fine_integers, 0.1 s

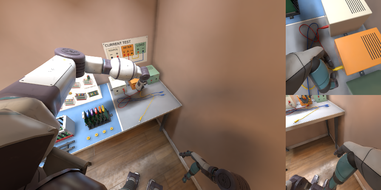R 231 -201 -22, -35 45 -82, 93 4 -37, 119, tips 21 -14 152, 30 130 154, 6 130 154. L 766 236 49, 66 -22 -72, 53 -53 66, 11, tips 24 -36 134, 26 -81 135, 9 -55 91. Base. Head 19 49. Camera 101 24 723, 62 21 -76, 32 -95 0
23069,-20102,-2157,-18366,-17544,-845,11900,2130,-1363,15190,2994,12966,15358,575,13032,15449,76552,23618,4888,22509,10972,7255,1115,2392,-3649,13359,2602,-8150,13514,874,-5460,9057,0,0,0,3229,8601

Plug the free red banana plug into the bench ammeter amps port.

23070,-20080,-2161,-18366,-17542,-841,11900,2125,-1353,15192,2996,12954,15362,572,13022,15453,75066,23331,5687,22509,10978,7246,974,2413,-3689,13361,2596,-8017,13555,874,-5384,9232,7,8,1,3226,8601
